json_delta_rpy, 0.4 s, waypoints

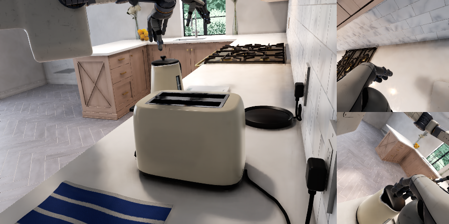R 306 -194 297, 6 25 -97, 7 96 26, 75, tips 15 2 124, 21 91 125, 4 91 125, -12 93 122, -27 94 107. L 635 88 339, 3 -1 -100, -100 -1 -3, 96, tips 15 12 123, 21 -106 124, 4 -106 125, -13 -107 122, -28 -104 102. Camera -28 -1101 383, 34 87 -34, 92 -39 -8

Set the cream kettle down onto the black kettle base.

{"right": {"position": {"x": 95.7, "y": 116.4, "z": -3.6}, "rotation": {"roll": -0.1, "pitch": 1.9, "yaw": 14.1}, "thumb": {"thumb_x": -0.5, "thumb_y": 0.1, "thumb_z": 0.4}, "index": {"index_x": 0.0, "index_y": 0.2, "index_z": 0.0}, "middle": {"middle_x": 0.1, "middle_y": 0.0, "middle_z": -0.1}, "ring": {"ring_x": 0.0, "ring_y": 0.2, "ring_z": 0.0}, "little": {"little_x": 0.1, "little_y": 0.2, "little_z": -0.1}}, "left": {"position": {"x": 0.6, "y": 0.0, "z": 0.2}}}
